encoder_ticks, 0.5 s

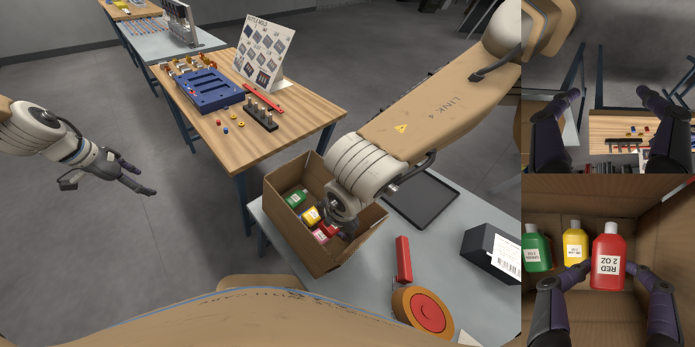R joints 113 5 -124 132 -67 -4 -4, 282 -200 115, 12 -21 -97, -83 -56 1, 40, tips 0 -28 146, 0 29 146. L joints 105 66 -97 122 -75 2 12, 381 331 190, 24 -19 -95, 70 71 4, 80, tips 0 48 146, 0 -48 147. Torso joints 489. Base. Head 0 52. Camera 98 1 591, 61 0 -79, 0 -100 0
3332,2108,643,3554,1289,2004,2006,40,0,-28,146,0,29,146,3241,2799,946,3434,1200,2069,2180,80,0,48,146,0,-48,147,489,0,0,2048,2047,2640

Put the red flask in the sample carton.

3208,2075,574,3476,1299,1891,1983,26,0,-18,144,0,13,142,3241,2800,946,3434,1200,2070,2180,80,0,48,146,0,-48,147,489,0,0,2048,2045,2641
